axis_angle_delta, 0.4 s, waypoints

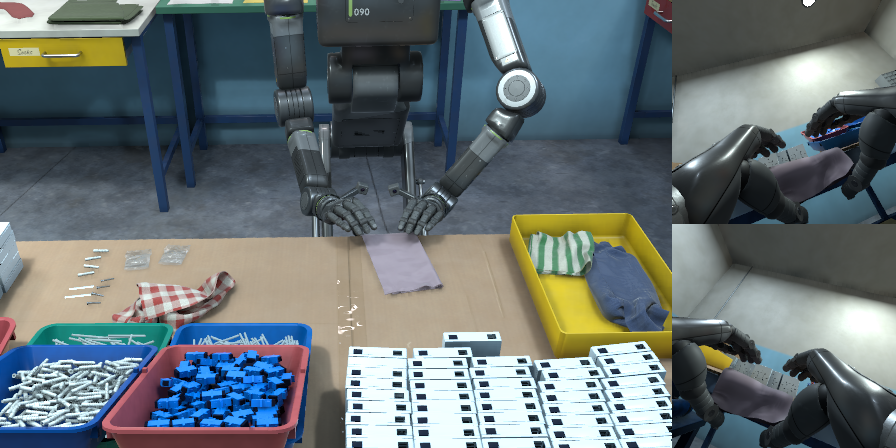R 505 -53 1, 81 45 -38, 42 -1 91, 86, tips 15 -3 125, 21 98 126, 4 97 125, -12 97 122, -27 98 106. L 507 17 -2, 80 -47 -37, -42 0 -91, 85, tips 15 4 125, 21 -96 126, 4 -98 125, -12 -97 121, -28 -99 105. Base. Camera 1722 -158 808, -85 3 -53, 4 100 -1

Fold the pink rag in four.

right position: -0.9 0.1 0.5; gripper: 7.4; thumb: 0.0 0.6 0.0; index: 0.0 -0.5 0.0; middle: 0.0 -0.7 0.0; ring: 0.0 -0.7 0.0; little: 0.0 -0.6 0.2
left position: -1.4 0.1 1.0; rotation: -0.06 0.37 -0.93 0.2; gripper: 7.5; thumb: 0.0 -0.5 0.0; index: 0.0 0.6 0.0; middle: 0.0 0.6 0.0; ring: 0.0 0.7 0.0; little: 0.0 0.7 0.3
base: 0.0 0.0 0.0
